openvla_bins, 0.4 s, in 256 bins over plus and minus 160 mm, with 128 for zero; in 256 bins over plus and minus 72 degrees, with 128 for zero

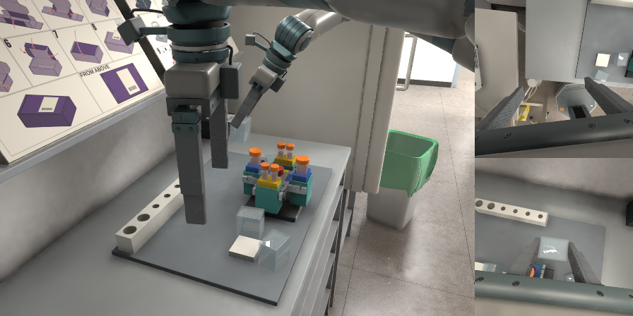R 7 -106 1014, -49 73 48, 31 -38 87, 57. L -37 34 498, 3 89 45, 16 -45 88, 128. Base. Camera 1484, -2 -89 -45

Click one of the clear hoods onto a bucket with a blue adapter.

153 144 89 127 133 134 94 128 128 128 128 128 128 255 128 128 128
